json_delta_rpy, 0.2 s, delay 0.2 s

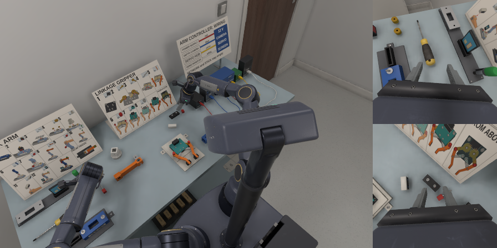R 663 -309 72, 31 35 -88, 74 -67 -1, 41. L 528 397 72, 24 56 -79, 92 -39 0, 62. Base. Camera -112 228 1007, 52 -39 -76, -66 -75 -6

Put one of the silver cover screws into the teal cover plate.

{"right": {"position": {"x": 0.0, "y": 0.4, "z": 0.1}}, "left": {"position": {"x": 0.3, "y": 22.9, "z": -7.5}, "rotation": {"roll": -0.7, "pitch": 0.0, "yaw": 6.5}}}
